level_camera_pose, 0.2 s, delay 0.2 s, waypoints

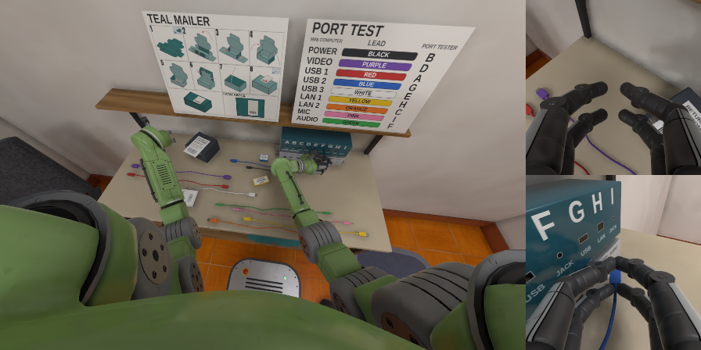R 290 665 477, 87 34 36, 38 0 -92, 0, tips 18 -2 147, 18 7 148, -18 11 147, -18 -7 147. L -442 576 532, -37 67 64, 87 0 49, 13, tips 18 15 146, 18 -14 147, -18 -14 147, -18 14 147. Base. Camera 736, 0 85 52, 100 0 0
R572666369587534536538500408000t500500500i500500500m500500500r500500500 L390644383463567564587500549013t500500500i500500500m500500500r500500500 B500500500

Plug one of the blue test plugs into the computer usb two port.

R572664369587535536538500408000t500531478i500456465m500456469r500543467 L390644383463567564587500549014t500500501
